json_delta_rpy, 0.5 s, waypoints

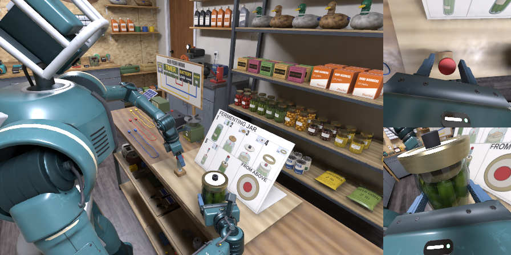R 464 -30 99, 13 98 -17, 99 -13 0, 91. L 408 240 90, 29 2 -96, 4 -100 -1, 58. Camera 214 -573 663, 26 86 -44, 96 -29 1

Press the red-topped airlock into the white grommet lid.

{"right": {"position": {"x": -0.5, "y": -0.4, "z": 0.2}, "rotation": {"roll": 0.0, "pitch": 0.0, "yaw": -0.2}, "grip": 0.74}, "left": {"position": {"x": -0.1, "y": 0.3, "z": 0.4}, "grip": 0.00}}
